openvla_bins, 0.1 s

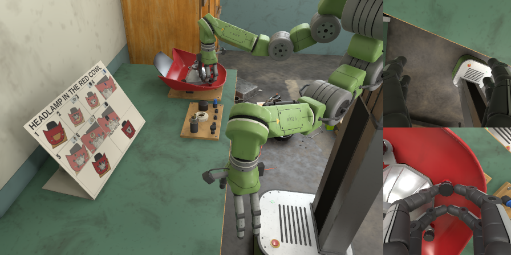R 72 -225 1386, 1 79 61, 43 55 -72, 22, tips 17 -20 146, 18 18 146, -18 7 141, -18 -7 141. L 114 194 734, 2 79 61, -20 -60 78, 126, tips 18 74 147, 18 -74 147, -18 -74 147, -18 74 147. Base. Camera 730, -2 -79 -61

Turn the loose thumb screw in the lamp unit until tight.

128 128 128 128 128 128 49 128 128 128 128 128 128 128 128 128 128 128 128 128 128 128 128 128 128 255 128 128 128 128 128 128 128 128 128 128 128 128 128 128 128
